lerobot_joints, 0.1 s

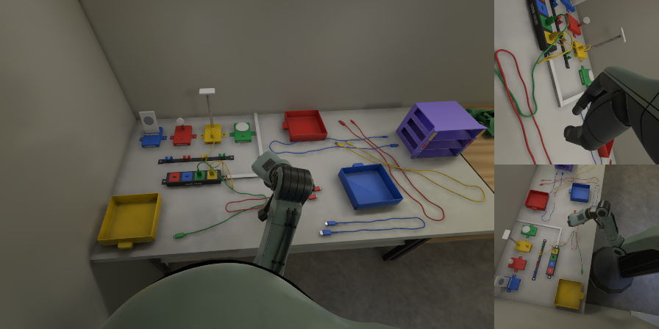R joints 37 7 138 19 -101 -54, 481 -228 109, 18 -42 -89, 94 33 3, 12, tips 20 34 148, 21 78 150, 8 53 90, -13 48 80. Torso joints 547. Base. Head -17 51. Camera 102 -22 720, 60 -18 -78, -29 -96 0
{"j1.pos": 37.1, "j2.pos": 6.9, "j3.pos": 138.0, "j4.pos": 19.1, "j5.pos": -101.4, "j6.pos": -54.0, "grip.pos": 11, "thumb_x.pos": 19.9, "thumb_y.pos": 34.2, "thumb_z.pos": 148.4, "index_x.pos": 20.5, "index_y.pos": 78.0, "index_z.pos": 150.0, "middle_x.pos": 7.9, "middle_y.pos": 52.9, "middle_z.pos": 89.8, "ring_x.pos": -13.5, "ring_y.pos": 48.3, "ring_z.pos": 79.5, "t1.pos": 546.5, "forward.pos": 0.0, "left.pos": 0.0, "turn_left.pos": 0.0, "pan.pos": -17.1, "tilt.pos": 51.5}

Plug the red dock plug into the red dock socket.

{"j1.pos": 41.1, "j2.pos": 5.1, "j3.pos": 136.5, "j4.pos": 15.5, "j5.pos": -96.8, "j6.pos": -53.4, "grip.pos": 10, "thumb_x.pos": 19.7, "thumb_y.pos": 34.3, "thumb_z.pos": 148.4, "index_x.pos": 20.5, "index_y.pos": 78.3, "index_z.pos": 149.8, "middle_x.pos": 7.9, "middle_y.pos": 52.9, "middle_z.pos": 89.7, "ring_x.pos": -13.5, "ring_y.pos": 48.2, "ring_z.pos": 79.6, "t1.pos": 546.5, "forward.pos": 0.0, "left.pos": 0.0, "turn_left.pos": 0.0, "pan.pos": -16.9, "tilt.pos": 51.5}
